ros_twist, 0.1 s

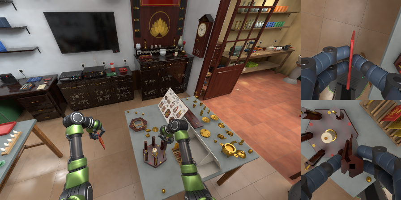R 594 -174 1094, 12 -7 -99, -45 -89 1, 19, tips 0 -18 145, 12 16 146, -12 19 146. L 629 286 1165, 13 5 -99, 36 -93 0, 0, tips 0 8 145, 12 -8 146, -12 -8 147. Base. Head -6 38. Camera 121 -9 1841, 78 -9 -62, -11 -99 0

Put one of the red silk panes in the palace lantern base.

right_twist: {linear: {x: -0.002, y: -0.006, z: -0.023}, angular: {x: 0.00, y: 0.00, z: 0.00}}
right_gripper: {position: 0.004}
right_thumb: {thumb_x: 0.000, thumb_y: 0.000, thumb_z: 0.000}
right_index: {index_x: 0.000, index_y: 0.000, index_z: 0.000}
right_middle: {middle_x: 0.000, middle_y: 0.000, middle_z: 0.000}
left_twist: {linear: {x: 0.000, y: 0.000, z: 0.000}, angular: {x: 0.00, y: 0.00, z: 0.00}}
left_gripper: {position: 0.000}
left_thumb: {thumb_x: 0.000, thumb_y: 0.000, thumb_z: 0.000}
left_index: {index_x: 0.000, index_y: 0.000, index_z: 0.000}
left_middle: {middle_x: 0.000, middle_y: 0.000, middle_z: 0.000}
cmd_vel: {linear: {x: 0.000, y: 0.000}, angular: {z: 0.00}}
head: {pan: 0.00, tilt: 0.00}
